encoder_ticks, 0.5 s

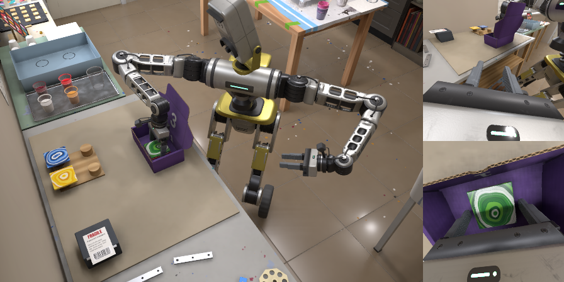R joints 114 76 -122 137 -103 82 104, 323 -295 35, 13 -11 -98, -67 -74 0, 104. L joints 97 91 -110 110 -12 66 -109, 348 241 160, 5 -98 -20, -98 -1 -19, 44. Torso joints 314. Base. Camera 1274 259 1196, -66 -21 -72, -31 95 0
3341,2908,657,3605,880,2976,3227,104,3152,3080,800,3296,1912,2800,806,44,314,0,0,2048

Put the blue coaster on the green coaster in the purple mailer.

3442,2928,769,3579,1033,3110,3158,104,3152,3080,800,3297,1912,2800,807,44,314,0,0,2048
